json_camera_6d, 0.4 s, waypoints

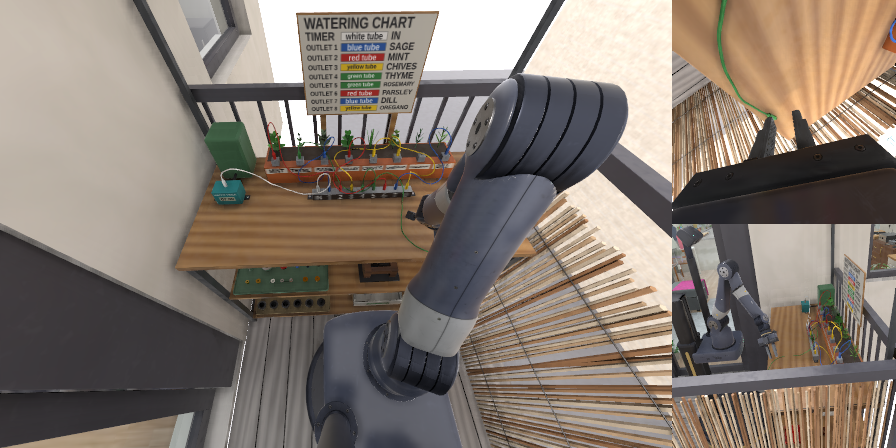R 368 21 727, 58 24 78, 4 -96 26, 26. Base. Camera 697, 0 -58 -81
{"arm": {"position": [0.368, 0.021, 0.727], "rotation": [-0.816, 0.117, 0.566, 0.042, -0.965, 0.261], "gripper": 0.026}, "base": [0.000, 0.000, 0.000]}

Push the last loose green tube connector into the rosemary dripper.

{"arm": {"position": [0.428, 0.073, 0.750], "rotation": [-0.750, 0.533, 0.392, -0.266, -0.785, 0.560], "gripper": 0.026}, "base": [0.000, 0.000, 0.000]}
